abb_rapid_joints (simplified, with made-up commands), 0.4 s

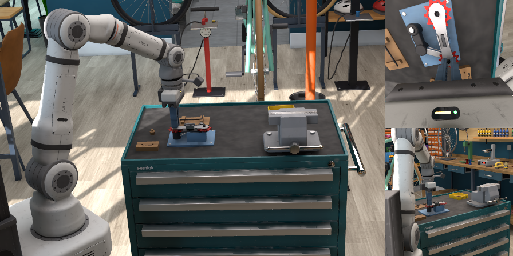R joints -1 11 110 0 59 -126, 509 8 71, 0 0 -100, -80 -60 0, 7. Torso joints 454. Base. Camera -640 -1465 856, 58 71 -40, 75 -66 -6
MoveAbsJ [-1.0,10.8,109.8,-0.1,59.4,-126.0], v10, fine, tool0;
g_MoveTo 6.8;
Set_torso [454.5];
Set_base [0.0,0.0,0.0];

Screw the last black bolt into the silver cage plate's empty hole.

MoveAbsJ [-1.0,10.9,109.9,0.0,59.3,-93.2], v10, fine, tool0;
g_MoveTo 0.0;
Set_base [0.3,0.0,0.0];
